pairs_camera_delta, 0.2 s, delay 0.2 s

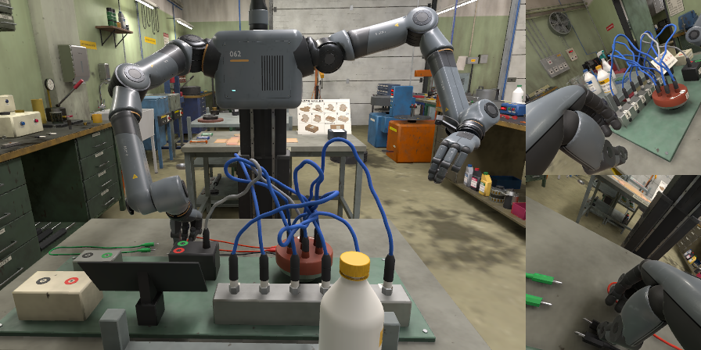R -221 189 973, -8 94 34, 24 -31 92, 25, tips 19 24 124, 25 65 124, 6 66 124, -13 40 67. L 432 3 867, -39 91 12, 51 11 85, 24, tips 16 -27 124, 25 -67 125, 6 -67 125, -13 -41 66. Base. Camera 473, -1 -96 -28

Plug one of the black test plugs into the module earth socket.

R: position x=+0 y=+4 z=+1 rotation rx=-2.1 ry=-0.3 rz=+0.6 grip=-6 thumb thumb_x=-3 thumb_y=+6 thumb_z=-1 index index_x=+0 index_y=+0 index_z=+0 middle middle_x=+0 middle_y=+0 middle_z=+0 ring ring_x=+0 ring_y=+0 ring_z=+0 | L: position x=+0 y=+0 z=-1 grip=-1 thumb thumb_x=+0 thumb_y=+0 thumb_z=+0 index index_x=+0 index_y=+0 index_z=+0 middle middle_x=+0 middle_y=+1 middle_z=+0 ring ring_x=+0 ring_y=+0 ring_z=-1 | base forward=+0 left=+0 turn_left=+0.0
